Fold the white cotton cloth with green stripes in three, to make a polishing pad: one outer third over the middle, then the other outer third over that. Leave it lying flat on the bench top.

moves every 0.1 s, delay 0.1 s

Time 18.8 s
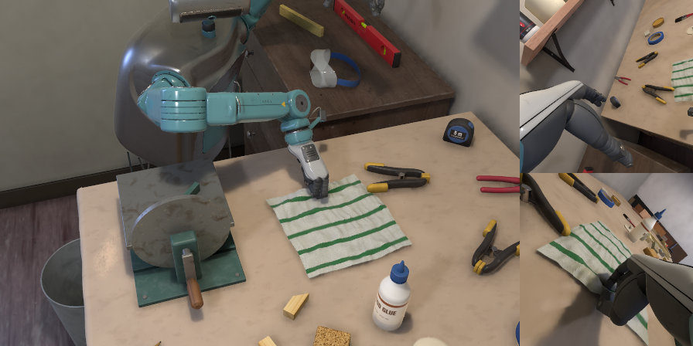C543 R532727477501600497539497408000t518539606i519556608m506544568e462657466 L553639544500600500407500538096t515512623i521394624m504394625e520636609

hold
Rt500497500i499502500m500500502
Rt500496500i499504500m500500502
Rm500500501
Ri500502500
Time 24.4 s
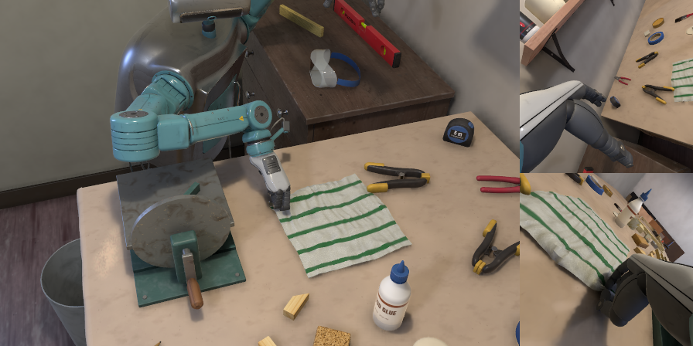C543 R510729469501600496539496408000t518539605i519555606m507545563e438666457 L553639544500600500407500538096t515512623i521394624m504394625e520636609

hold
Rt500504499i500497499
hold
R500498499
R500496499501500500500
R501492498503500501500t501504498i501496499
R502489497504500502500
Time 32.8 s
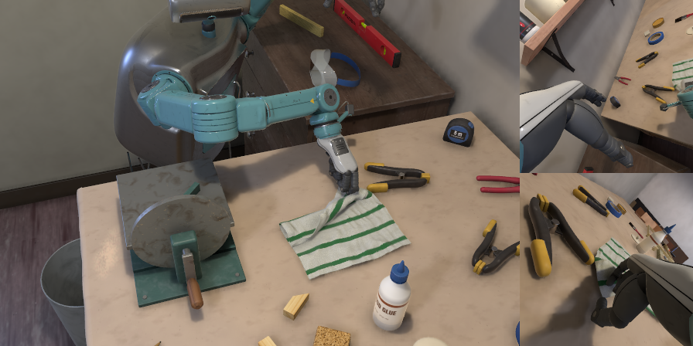C543 R549727482501600496539496408016t517525606i517568608m507543574e477665470 L553639544500600500407500538096t515512623i521394624m504394625e520636609

R500505500
Rt500502500i500499500
R500503499i500498499m500500499
R501503498t500504500i500496499m500500497
R501503497t501505499i501495498
R501503496t500503500i500497500m500500497
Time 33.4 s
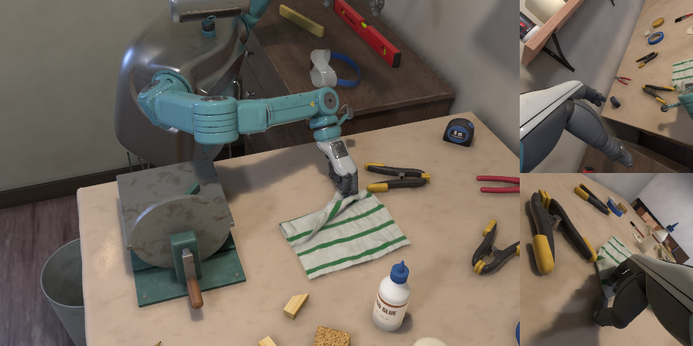C543 R549729481501600496539496408012t517527605i518565607m507543573e477666469 L553639544500600500407500538096t515512623i521394624m504394625e520636609

Rt501504499i501496499m500500497
R501502497499501500500t501504500m500500497
R501502496t501504500i501497500m500500497
Rt500503500i500497500m500500497
R500502497t500503500i500497500m500500497
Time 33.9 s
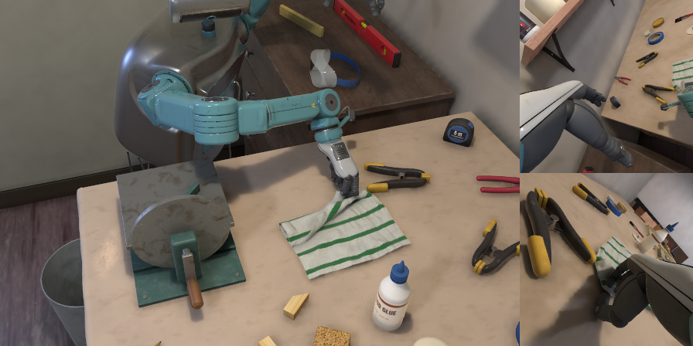C543 R550729480501600496539495408003t518533604i519560606m507543568e477666469 L553639544500600500407500538096t515512623i521394624m504394625e520636609

R501502497t500503500i500497500m500500497
R501501497t500503500i500497500m500500497
R501501497t500503500m500501498
Rt500503500i500498500
R501501498t500503500i500498501m500501499
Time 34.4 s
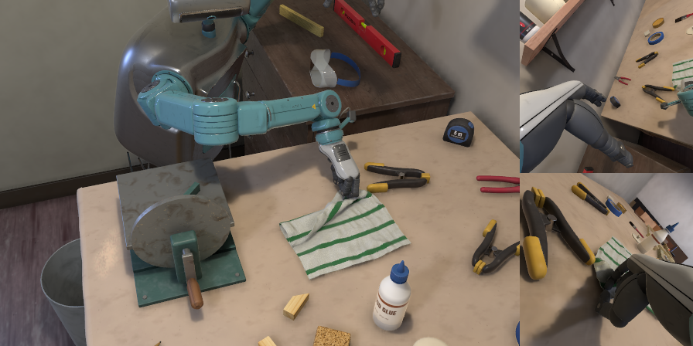C543 R550729479501600495539495408000t518537604i519555605m507544564e477666469 L553639544500600500407500538096t515512623i521394624m504394625e520636609

R500501498m500501499
Rt500503499i500498500
Ri500498500
R500502499500500500500
R500501499500499499500i500498500
R500499500499497498500t500504499i500498500
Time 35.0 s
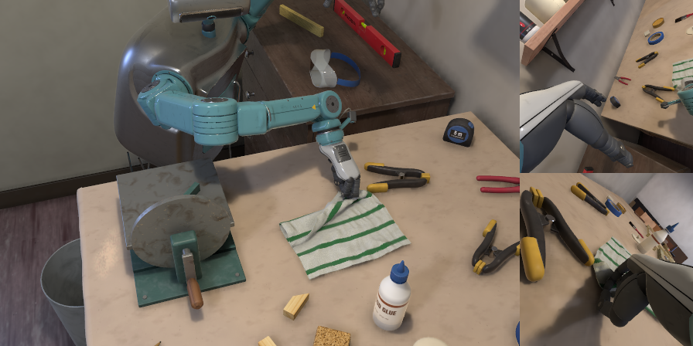C543 R550729478502600495539495408000t518539604i519553605m507545563e477666469 L553639544500600500407500538096t515512623i521394624m504394625e520636609

R500495500500496497500
R500490498502495498500t501504499i501497499
R501486497503494499500
R504484495504494499500t501504498i501496499
R506484494505494500500
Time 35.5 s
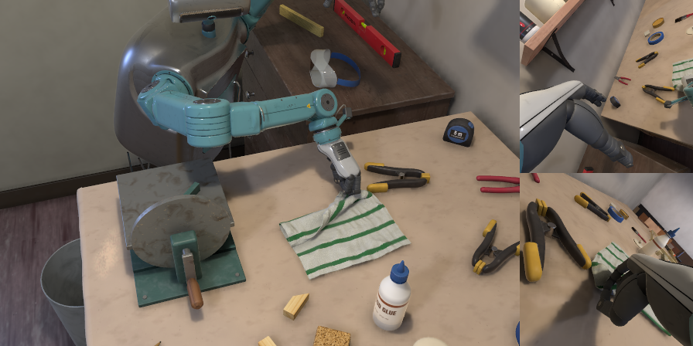C543 R551725478505600498547496412000t518540605i520553606m507545563e472665467 L553639544500600500407500538096t515512623i521394624m504394625e520636609

R509485490507495501500
R513486486508496503500t501505498i500496498
R516489483508496504500
R518492482508496504500
R517497483508498504500
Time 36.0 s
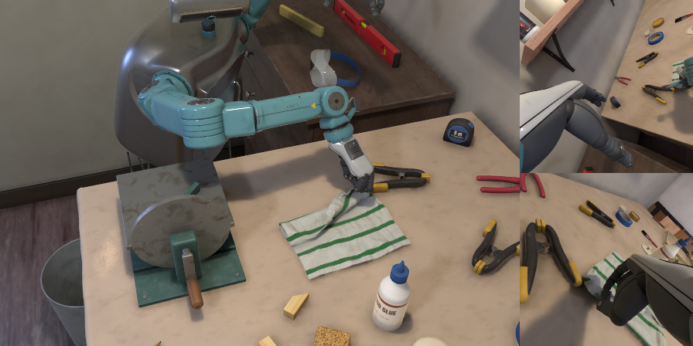C543 R556718472502599510553508416000t518540605i519553607m507545563e472665466 L553639544500600500407500538096t515512623i521394624m504394625e520636609

R515500485508499504500t501505498
R513503487508499505500
R512504488507499505500e518513508
R511505489e515518504
R509508490e511523500
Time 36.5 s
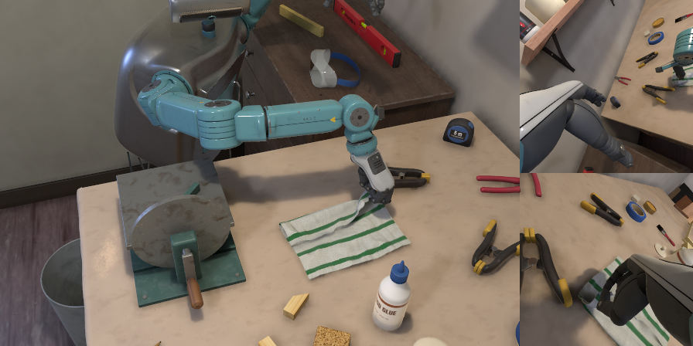C543 R564718465492596525554526420000t517540606i519553607m507545563e482672470 L553639544500600500407500538096t515512623i521394624m504394625e520636609

R507511492e507524498
R505512494498501499500e505523497
R504512496495501497500e499516495
R502510499494501496500e494506494
R500506500496500497500
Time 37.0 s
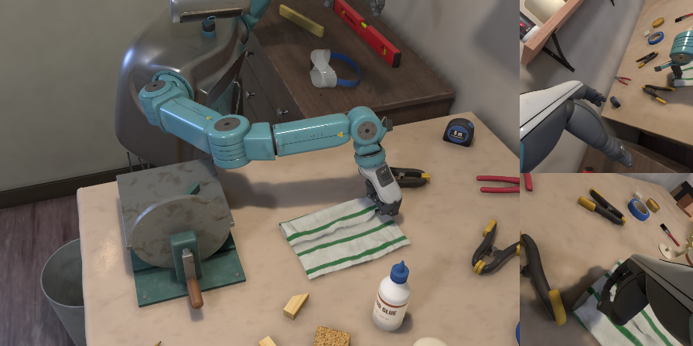C543 R567724461494598521554521419000t517540606i519553607m507545563e483681469 L553639543500600500407500538096t515512623i521394624m504394625e520636609

R500502500498500499500
hold
hold
hold
R500501500500502499500
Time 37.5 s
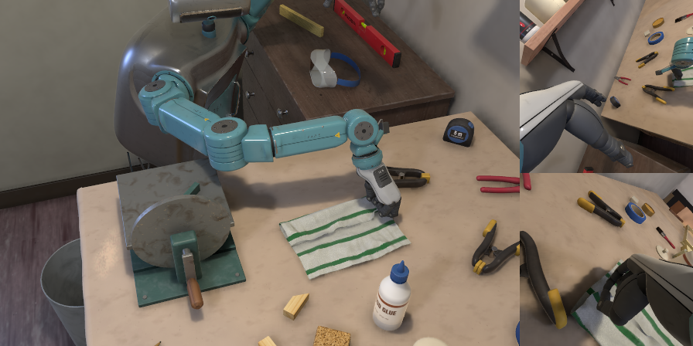C543 R567724461496598518554518418000t517540606i519553607m507545563e483681468 L553639544500600500407500538096t515512623i521394624m504394625e520636609

R500501499500505499500t501503499i501498499m500500502
R500500499500506499500t500498500i499503500m500499507e501494502
R500499499500506500500t500497501i499504501m500499508
R500499499500506499500t500491502i498509501
R501500498500505499500t500496500i499503500
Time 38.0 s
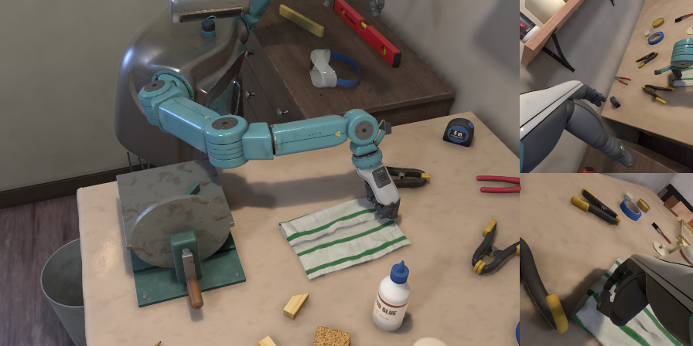C543 R568724461498598519548517414000t517539606i519556607m507544568e483679469 L553639544500600500407500538096t515512623i521394624m504394625e520636609

R503499496498504499500t500493500i499506500m499500502
R505497495497504498500t500497500i500502500m499500502
R505496495497503498500t500494500i499506500m500500502e504509501
R503495494497502498500m500500502e504517499
R498493492496502499500
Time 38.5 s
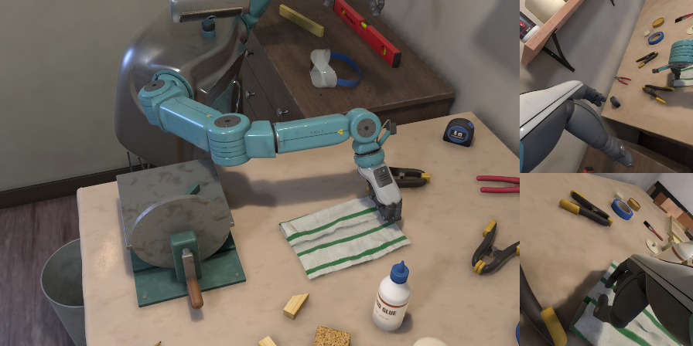C543 R570723459503599515541513410010t517529607i518565608m506544573e485682469 L553639544500600500407500538096t515512623i521394624m504394625e520636609

R493488490495501498500
R489487489495501498500m500500501e485487492
R486489486495501498500e483484491
R481493483494500499500e478484489
R476495480493500498500e473489486
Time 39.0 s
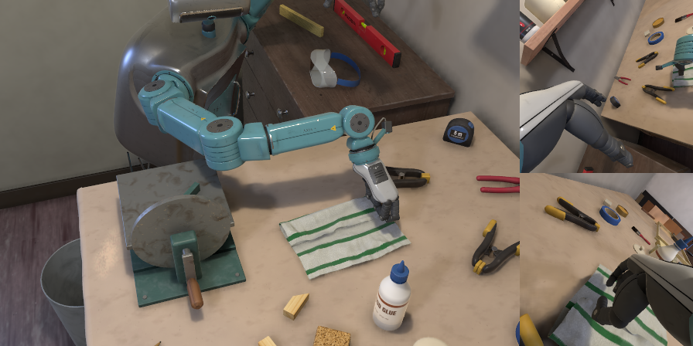C543 R565718452507600506540503408013t517527607i517567608m506544574e477677465 L554639544500600500407500538096t515512623i521394624m504394625e520636609

R470498475493501498500
R465498471493501498500
R462499469493500499500
R461499469493500499500
R464499471493501498500
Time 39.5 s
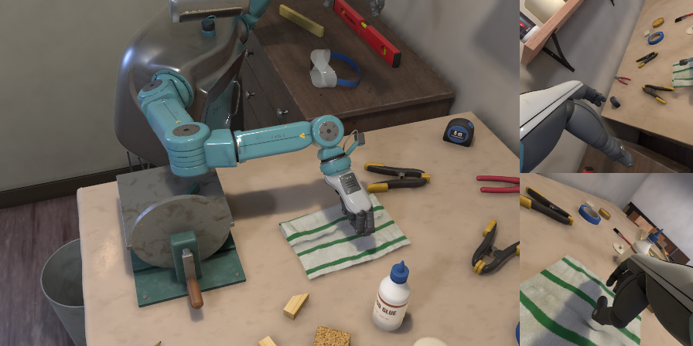C543 R550717439510599494539491408013t517527607i517567608m506544574e462676458 L553639543500600500407500538096t515512623i521394624m504394625e520636609

R468499473494501498500
R474501475497500500500e474509494
R478502477501500502500e481508495
R481503479504500503500e486506498
R485503483504500502500
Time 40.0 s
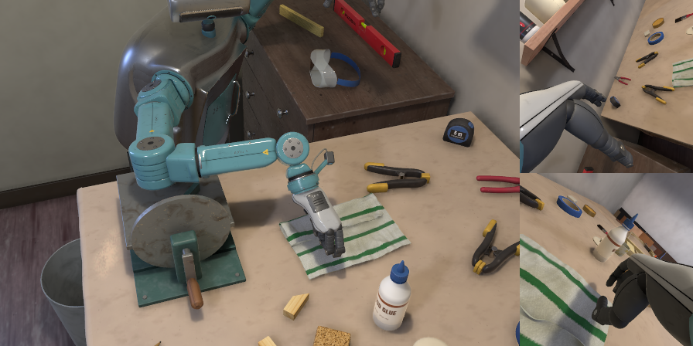C543 R533717423510599488539485409013t517527607i517567608m506544574e444681453 L553639544500600500407500538096t515512623i521394624m504394625e520636609

R491502490503500501500
R496502496501500501500
hold
hold
hold
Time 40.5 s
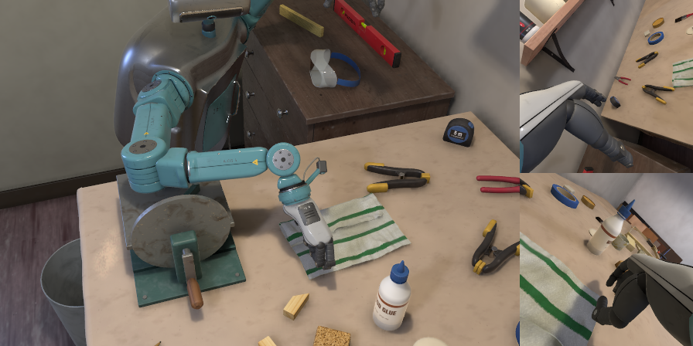C543 R529718420509599491539488409013t517527607i517567608m506544574e442681453 L553639544500600500407500538096t515512623i521394624m504394625e520636609

Re500494501 Le500500499
Re500488503
Re500486503
Re499484504
R500500500e501484504
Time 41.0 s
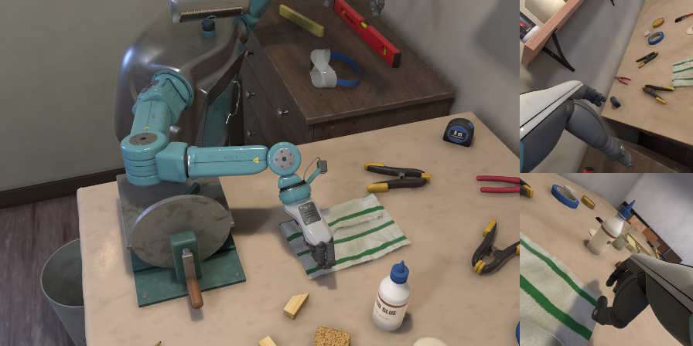C543 R529718420509599491539488409013t517527607i517567608m506544574e442678453 L553639544500600500407500538096t515512623i521394624m504394625e520636609

Re501483505
Re502481506
Re503480507
Re502482507
hold
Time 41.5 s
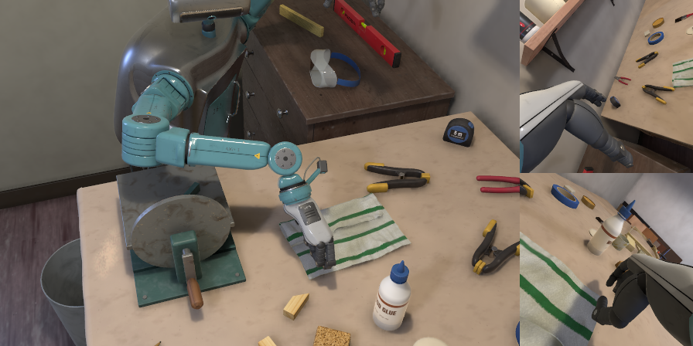C543 R529718420509599491539488409013t517527607i517567608m506544574e443666457 L553639544500600500407500538096t515512623i521394624m504394625e520636609

hold
hold
R502506498503500503500
R504512495505500505500
R505515495506501506500
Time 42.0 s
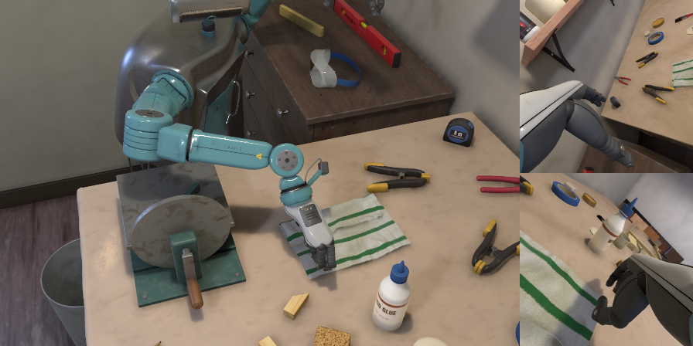C543 R530720419505600495539493408013t517527607i517567608m506544574e446666458 L553639544500600500407500538096t515512623i521394624m504394625e520636609

R504514496506501505500
R502511499504500503500
R500510500
R500510500
R500509500
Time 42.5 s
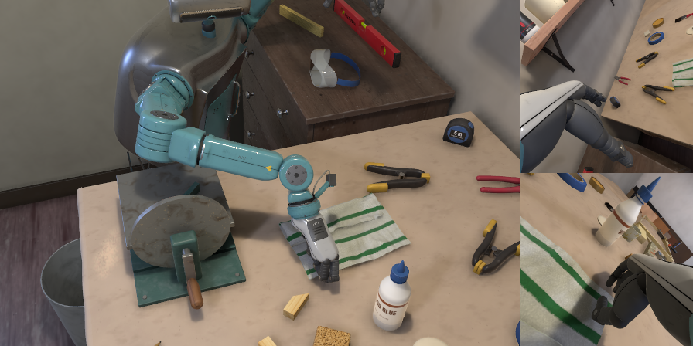C543 R531727418500600501539501408013t517527607i517567608m506544574e450667458 L553639544500600500407500538096t515512623i521394624m504394625e520636609

R500508500
R500507500
hold
Rt500502500i500498500
R500503501t500502499i500498499m500500499
R499503502t501504499i501496499m500500497
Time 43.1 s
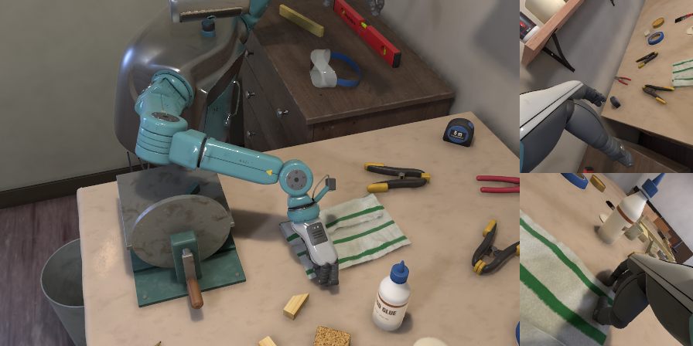C543 R531729418500600500539500408012t517528606i517566607m506544574e451668457 L553639544500600500407500538096t515512623i521394624m504394625e520636609

R499502502t501505499i501495499
R499502502t500503500i500498500m500500497
R499502502t500504499i500497499m500500497
R498501502i500497499m500500497
R498501502501500501500t501503499m500500497
